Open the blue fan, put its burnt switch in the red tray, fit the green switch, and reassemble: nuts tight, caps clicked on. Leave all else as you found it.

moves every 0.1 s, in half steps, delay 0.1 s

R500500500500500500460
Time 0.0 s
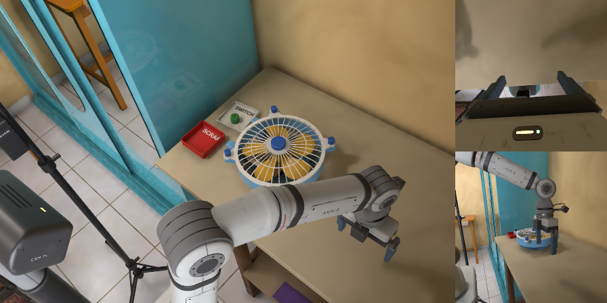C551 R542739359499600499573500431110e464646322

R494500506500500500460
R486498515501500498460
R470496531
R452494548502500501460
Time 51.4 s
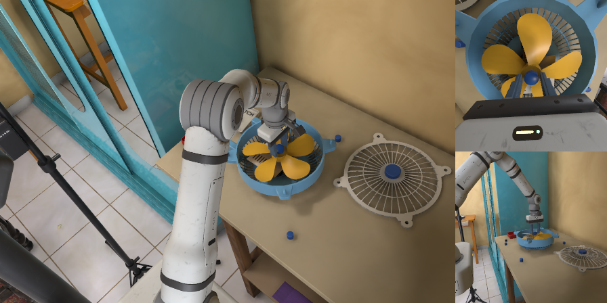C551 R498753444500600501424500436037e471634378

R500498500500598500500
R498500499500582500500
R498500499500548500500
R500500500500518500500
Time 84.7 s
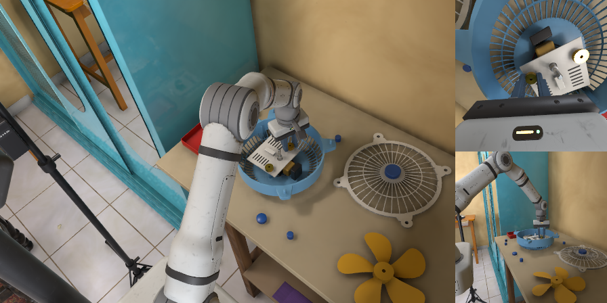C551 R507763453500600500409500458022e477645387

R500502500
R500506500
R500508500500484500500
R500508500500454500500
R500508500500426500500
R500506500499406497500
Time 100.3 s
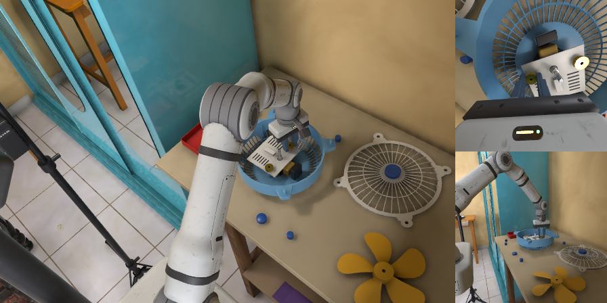C551 R507763453500600500421500439022e477645386

R500498500501392498500
R500498500501390498500
R500498500501390498500
R500498500502390497500
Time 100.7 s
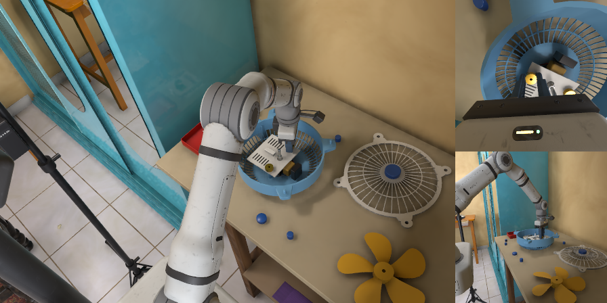C551 R507763453499600500478500402022e478646387

R500498500502390497500
R500498500501390498500
R500498500501392498500
R500498500501392498500
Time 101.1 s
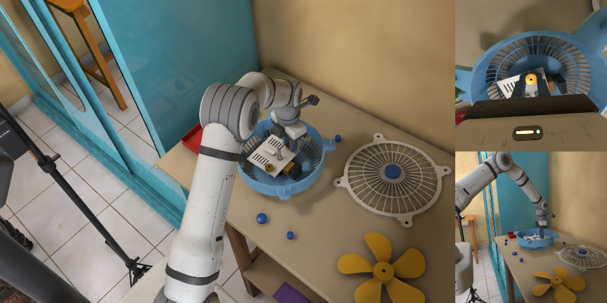C551 R507763453500600500563500422022e477645387

R500498500501390498500
R500498500501390498500
R500498500501390498500
R500498500501390498500
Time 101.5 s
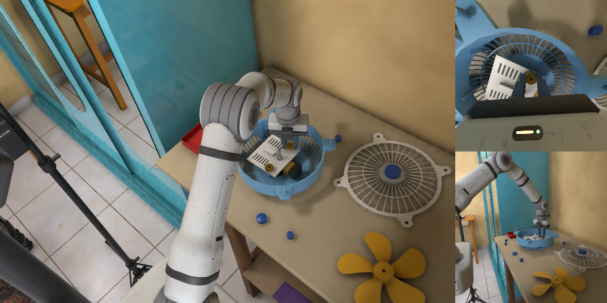C551 R506763453499600500599501490022e478645386

R500498500501390498500
R500498500502392497500
R500498500502392497500
R500498500501390498500
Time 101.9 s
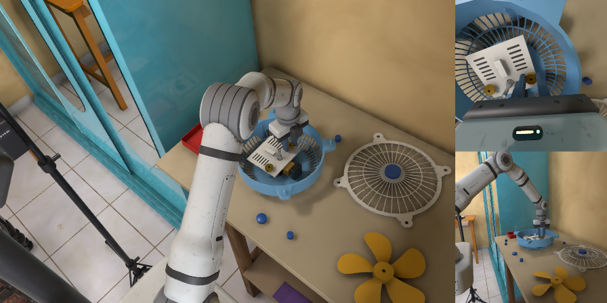C551 R506763453499600500577500564022e478645387

R500498500501390498500
R500498500501390498500
R500498500502390497500
R500498500502392497500
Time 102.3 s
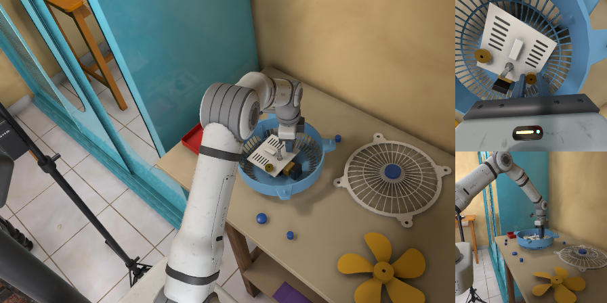C551 R506763453499600500508501600022e478646387

R500498500501398498500
R500498500501408498500
R500498500501430498500
R500498500501456498510
